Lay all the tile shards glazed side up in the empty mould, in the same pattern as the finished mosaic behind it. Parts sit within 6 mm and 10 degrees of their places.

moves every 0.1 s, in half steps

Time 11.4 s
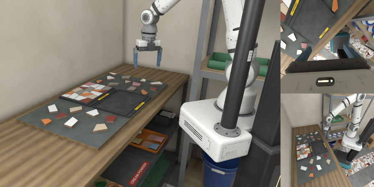C524 R509584523500600500592500539110e577471485

B531512597
R504496496 B533516593
B532516592
B528513586
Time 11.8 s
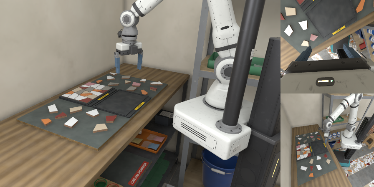C524 R490584508501600500581500559110e565471487

B528516581
R500500502 B528520572
B523517569
B520516565
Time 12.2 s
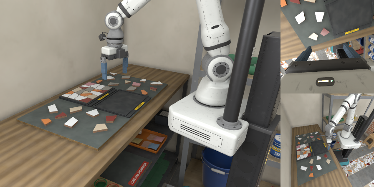C524 R477583488500600500562500578110e554471487

B520521553
R488506501 B516522547
B512519542
B510522535
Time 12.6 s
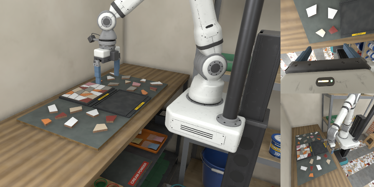C524 R471583476500600500550500587110e546471486

B508524524
B505524517
B502523511
hold
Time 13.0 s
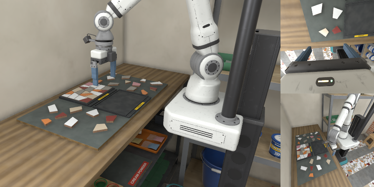C524 R468583471500600500545500589110e543471485

hold
hold
hold
hold
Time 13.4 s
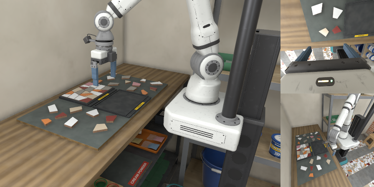C524 R468583471500600500545500589110e543471485

hold
hold
hold
R500510503500496500460 B500500500
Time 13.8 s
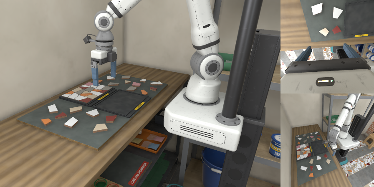C524 R468583471500600500545500589110e543471485

R501524508500492500460
R501556518500480500460
R501586531500470500460
R503610540500462500465
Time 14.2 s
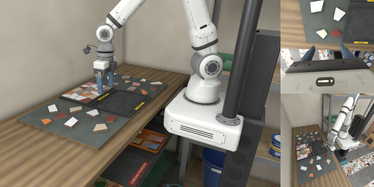C524 R468597475500600499529500596080e537473485

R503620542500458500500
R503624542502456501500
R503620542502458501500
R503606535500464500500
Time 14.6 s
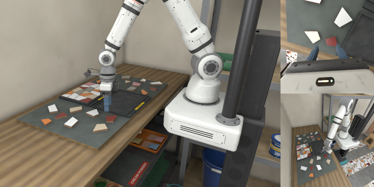C524 R469623484500600500499500600059e519483487

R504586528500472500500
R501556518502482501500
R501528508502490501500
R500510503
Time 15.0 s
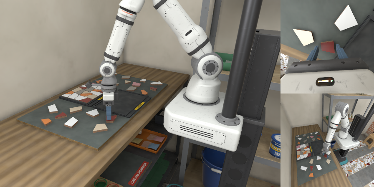C524 R469634488500600500487500599059e509490489

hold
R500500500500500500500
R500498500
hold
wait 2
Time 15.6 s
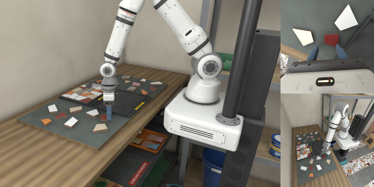C524 R469634488500600500487500599059e509490489

R500474500500500500531
R500444500
R502422501
R503418500
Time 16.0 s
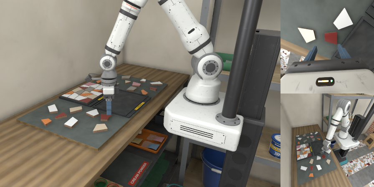C524 R469624488500600500487500599075e516485489

R500444500
R500474500
hold
hold
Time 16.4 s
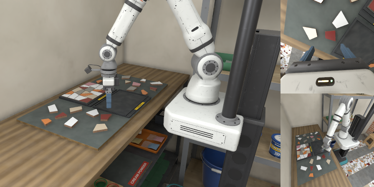C524 R469616488500600500487500599090e522481489

R500500500
hold
hold
R493514502500502500469
R485534506
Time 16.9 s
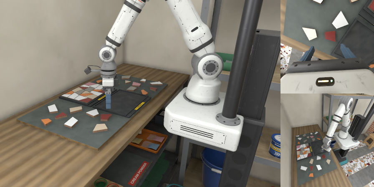C524 R468618488500600500488500599089e521481489

R475564513500504500500
R467580517500506500500
R472568514500506500500
R485542506500504500500
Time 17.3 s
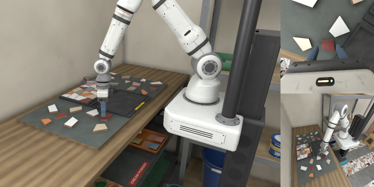C524 R463632491501600500491500600059e508491491

R496518502
hold
hold
hold
hold
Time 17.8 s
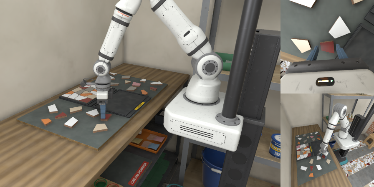C524 R462634491501600500492500600059e506493491

R500506500
R499514502
R499518502
R499516502
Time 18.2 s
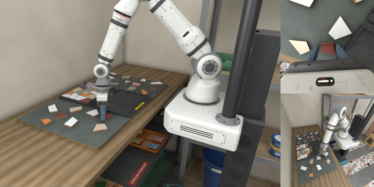C524 R462637491501600500491500600059e504494491

R500510500
R500504500500500500485
hold
hold
